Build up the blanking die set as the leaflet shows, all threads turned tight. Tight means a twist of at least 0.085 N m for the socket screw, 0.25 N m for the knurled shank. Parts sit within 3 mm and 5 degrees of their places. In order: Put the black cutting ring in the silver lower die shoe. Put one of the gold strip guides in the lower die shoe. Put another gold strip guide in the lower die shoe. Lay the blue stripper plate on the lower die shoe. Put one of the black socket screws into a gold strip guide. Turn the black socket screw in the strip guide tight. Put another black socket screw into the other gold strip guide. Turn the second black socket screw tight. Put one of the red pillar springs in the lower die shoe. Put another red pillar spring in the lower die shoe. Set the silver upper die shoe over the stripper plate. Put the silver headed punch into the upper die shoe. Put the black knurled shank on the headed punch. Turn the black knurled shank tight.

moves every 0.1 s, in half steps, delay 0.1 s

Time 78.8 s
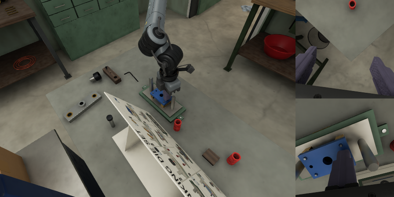C552 R514641359500600500557500418000e508550432 L600582291486599492527511596094e675480304

R500500498500402498513
R500500500500438498500
hold
R502502502500498500500
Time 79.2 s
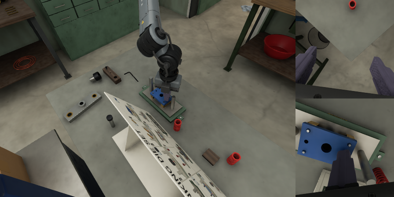C552 R514641359500600500596500471000e496543428 L600582291486599492527511596094e675480304

hold
hold
hold
R500504500
R500508500
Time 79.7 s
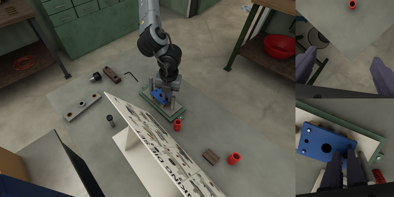C552 R514641359500600500596500472013e496543428 L600582291486599492527511596094e675480304

R500508500
hold
R500502498
R500502498500500500487
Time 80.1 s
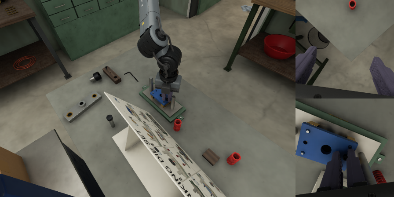C552 R514643359500600500596500471013e496543428 L600582291486599492527511596094e675480304

hold
hold
hold
hold
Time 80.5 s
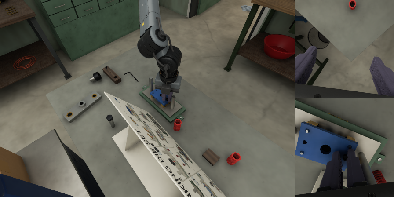C552 R514643359500600500596500471010e496544427 L600582291486599492527511596094e675480304

hold
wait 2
R498500500500542500500
R498500502500578500500
R498500502500558502500
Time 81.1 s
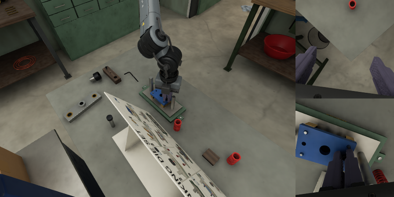C552 R514643359501600500592499460009e499545428 L600582291486599492527511596094e675480304

R498500502500522500500
hold
hold
R498500500502540500500
